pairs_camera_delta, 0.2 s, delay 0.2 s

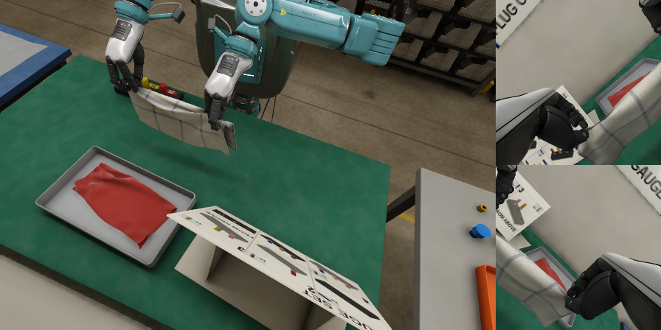R -270 -183 599, -15 65 75, -34 68 -65, 1, tips 16 30 124, 21 45 124, 4 48 124. L -68 -107 573, -14 65 75, 34 -68 65, 7, tips 15 -38 123, 21 -52 125, 4 -69 124. Base. Camera 686, 9 -54 -84

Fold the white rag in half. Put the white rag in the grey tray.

R: position x=+0 y=+0 z=+0 grip=-1 thumb thumb_x=+0 thumb_y=+9 thumb_z=-3 index index_x=-1 index_y=-5 index_z=-2 middle middle_x=+0 middle_y=-2 middle_z=-1 | L: position x=+0 y=+0 z=+0 grip=-7 thumb thumb_x=+1 thumb_y=-6 thumb_z=-2 index index_x=+0 index_y=+6 index_z=-2 middle middle_x=+0 middle_y=+0 middle_z=+0 | base forward=+45 left=-4 turn_left=-2.8
